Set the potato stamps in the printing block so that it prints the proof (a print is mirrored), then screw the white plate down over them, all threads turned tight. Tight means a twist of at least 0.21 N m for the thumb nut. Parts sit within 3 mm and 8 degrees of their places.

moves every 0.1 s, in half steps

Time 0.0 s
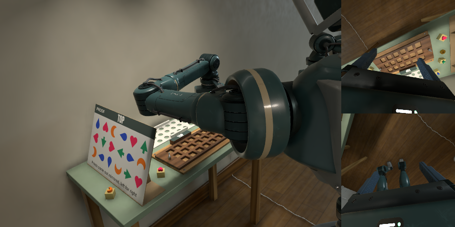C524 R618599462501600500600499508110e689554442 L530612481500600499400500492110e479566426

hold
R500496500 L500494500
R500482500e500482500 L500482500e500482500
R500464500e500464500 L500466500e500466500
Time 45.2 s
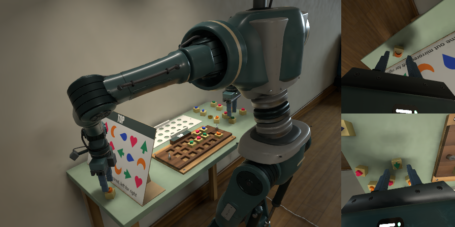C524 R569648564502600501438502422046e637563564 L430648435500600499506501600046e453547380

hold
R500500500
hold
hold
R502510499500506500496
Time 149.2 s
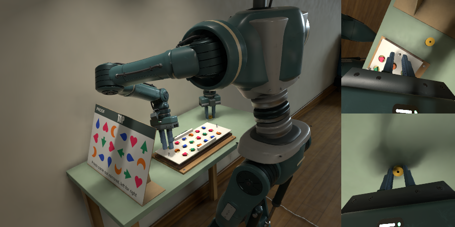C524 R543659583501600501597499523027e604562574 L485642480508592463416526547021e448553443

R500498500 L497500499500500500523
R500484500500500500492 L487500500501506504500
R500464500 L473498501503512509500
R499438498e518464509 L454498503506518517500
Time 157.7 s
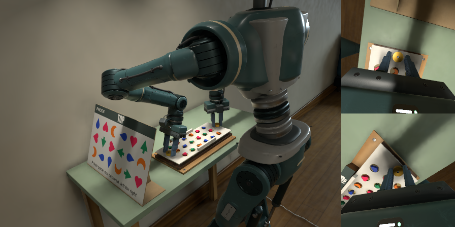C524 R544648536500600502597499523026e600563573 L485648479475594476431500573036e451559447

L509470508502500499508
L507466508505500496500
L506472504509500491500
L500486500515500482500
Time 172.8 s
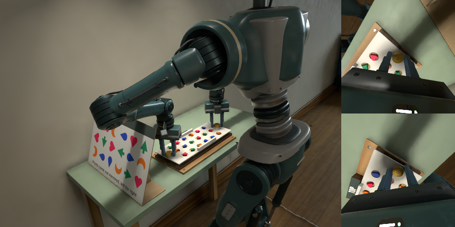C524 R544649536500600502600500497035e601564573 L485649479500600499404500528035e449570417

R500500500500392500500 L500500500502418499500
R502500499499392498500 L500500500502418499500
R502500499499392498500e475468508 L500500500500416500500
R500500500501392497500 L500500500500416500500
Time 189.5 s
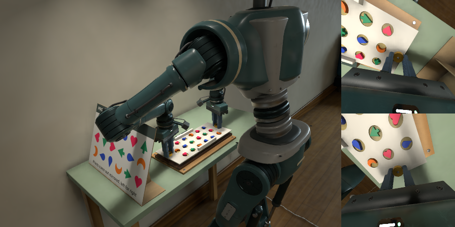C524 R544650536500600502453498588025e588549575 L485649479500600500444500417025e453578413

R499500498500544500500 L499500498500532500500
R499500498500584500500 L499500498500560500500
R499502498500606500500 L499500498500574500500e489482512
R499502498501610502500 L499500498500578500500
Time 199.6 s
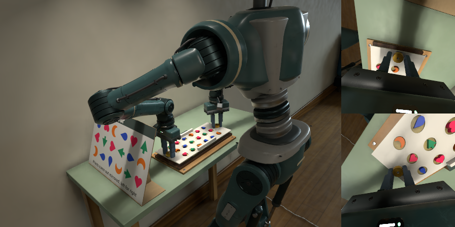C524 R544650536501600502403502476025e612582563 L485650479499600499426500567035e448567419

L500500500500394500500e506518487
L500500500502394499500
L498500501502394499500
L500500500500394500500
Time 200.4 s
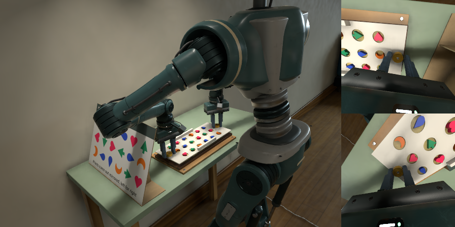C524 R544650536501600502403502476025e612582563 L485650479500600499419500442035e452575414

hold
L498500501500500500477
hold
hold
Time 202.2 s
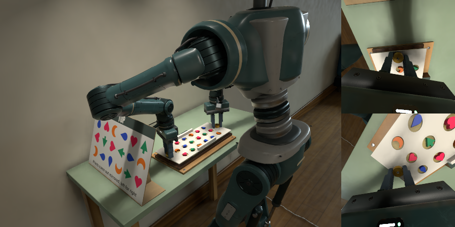C524 R544650536501600502402502482025e612583562 L485650479500600500468500595028e447564422

R497500499500508500500 L500500500500608500500
L500500500500608500500
R498502501501510502500 L502500499500608500500
L500500500500610500500e495472523
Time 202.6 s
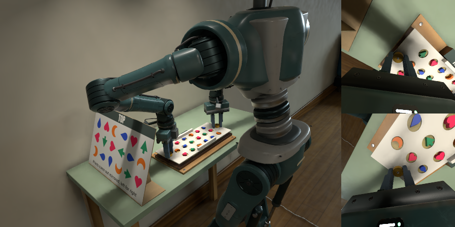C524 R544650536501600502401502483025e612583562 L485650479500600499535501594028e446560425

R498502501500510500500 L500500500500608500500
L501500502500608500500
R497500499498506501500 L500500500500608500500
R497500499498506501500 L501500502500608500500
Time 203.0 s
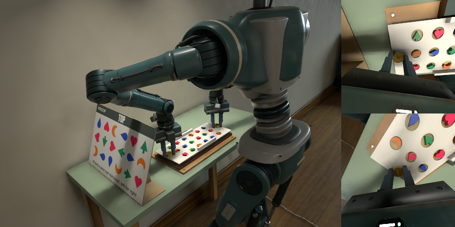C524 R544650536501600502401502487026e613583562 L485650479500600500591501541028e445554429

R497502499500508500500 L501500502500602500507
L502500499500566500500
L502500499
hold
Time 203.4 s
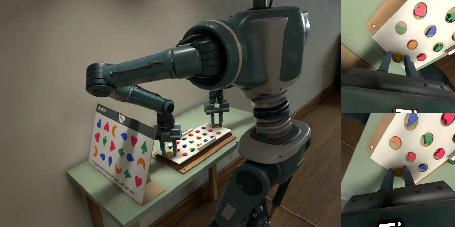C524 R544650536501600502401502490026e612583562 L485650479500600500599500484035e445551433

L498500501500494500500
L498500501500460500500e501506497
L498502501500424500500
L500502500500408500500
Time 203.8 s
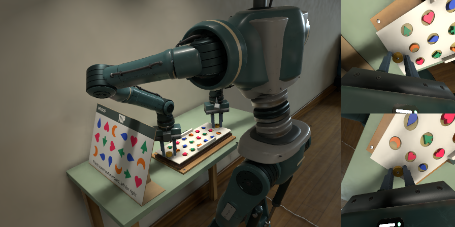C524 R544650536501600502401502490026e612583562 L485650479499600500599501512035e445552431

L499500498500404500500
L497500499500404500500
L498500501500404500500
L500500500500404500500
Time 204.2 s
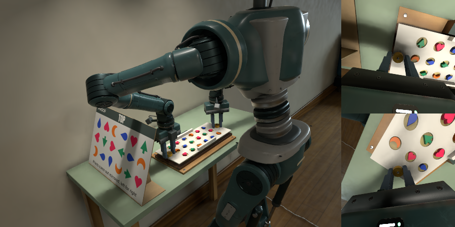C524 R544650536501600502401502490026e612583562 L485650479499600500567501574035e445558427

L500500500500404500500e503518484
L500500500500404500500
L498500501500404500500
L499502498500404500500
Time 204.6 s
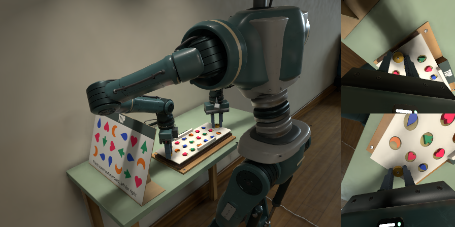C524 R544650536501600502401502490026e612583562 L485650479500600499503501600035e446562423

L500502500500406500500
L500500500500406500500
L498500501501410502500e504516488
L500500500500442500500
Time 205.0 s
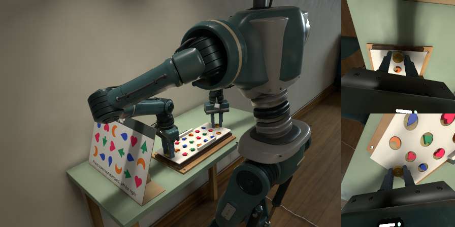C524 R544650536501600502401502490026e612583562 L485650479500600499439500579035e448567420

hold
hold
L500502500500500500478
hold
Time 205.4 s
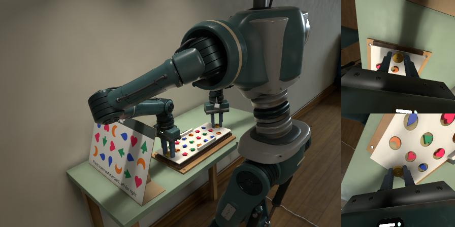C524 R544650536501600502401502490026e612584562 L485650479500600499431501573030e448567420

L500500500
hold
hold
hold
L500500500500540500500
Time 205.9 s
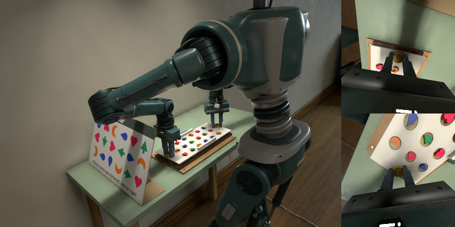C524 R544650536501600502400502490026e612584562 L485650479500600499433501574025e448567420

L500500500500580500500
L501500502500600500500
L500500500500602500500e491474518
L500500500500602500500
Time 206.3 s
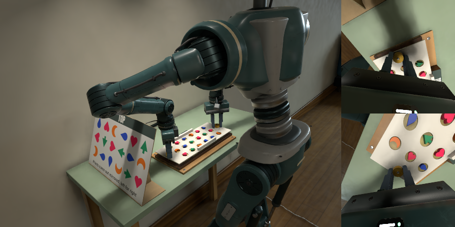C524 R544650536501600502400502490026e612584562 L485650479499600499488501599027e447563422

L500500500500600500500
L500500500500598500500
L500500500499592498500
L500500500499560498500
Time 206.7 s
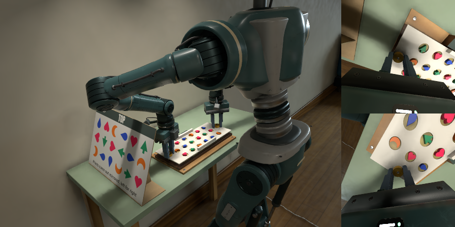C524 R544650536501600502400502491026e612584562 L485650479500600500559500580027e445559425

L498500501500524500500
hold
hold
R497500499499502503510 L500500500500500500510
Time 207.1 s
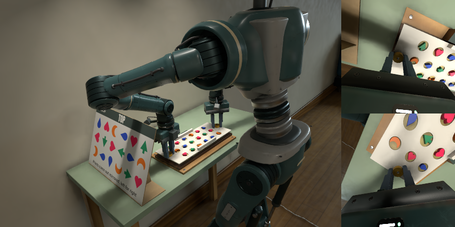C524 R544650536502600502400502491026e612584562 L485650479500600500563500577026e445559426

L500500500500500500509
R500502500500500500500
hold
R500490500500500500514 L500490500500500500515
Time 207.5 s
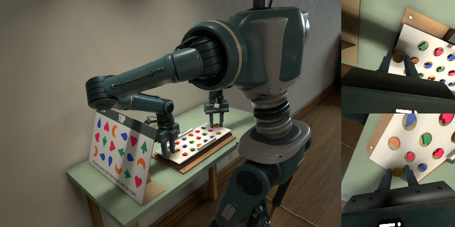C524 R544650536501600502400501491040e612584562 L485650479500600500563500577035e445559426

R502472499 L500470500e496478499
R512452498 L503450491
R532440494502500499500 L509440470
R551432487501500497500 L514432453
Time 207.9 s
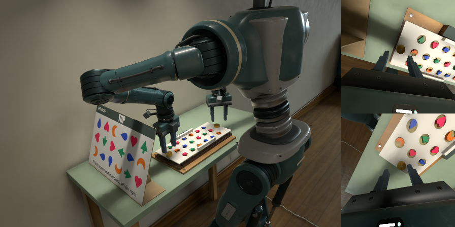C524 R549639535501600503400501491050e615580564 L486639475500600500563500577050e444553422

R563428485 L516428440
R559438487501500497500 L515440444
R543458490e528468509 L511458458
R523476494 L507476477
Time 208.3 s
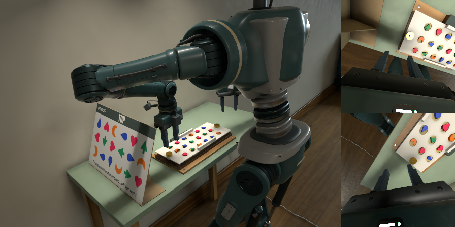C524 R559628533502600504400502491050e624572566 L489627465500600500563500577050e443547411

hold
hold
hold
hold
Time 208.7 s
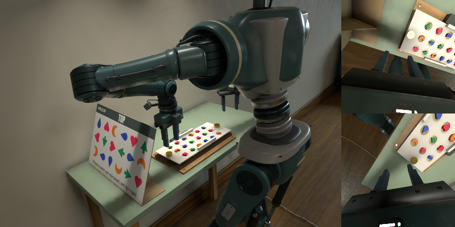C524 R560627532502600503400502491050e625571566 L489626464500600500563500577050e443546410

hold
hold
hold
hold
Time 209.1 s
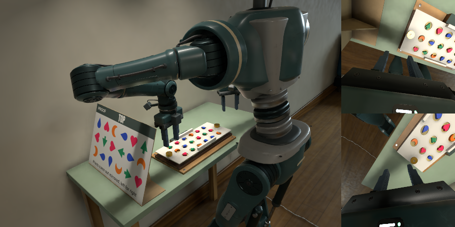C524 R560627532502600503400502491050e625571566 L489627464500600499563501577050e443546410

hold
hold
hold
hold
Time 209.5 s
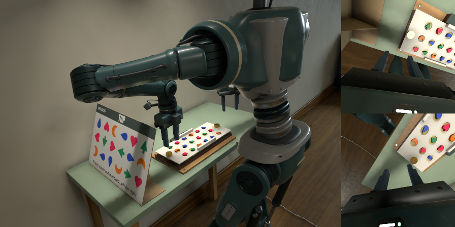C524 R560627532502600503400502491050e625571566 L489627464500600499563501577050e443546410

done
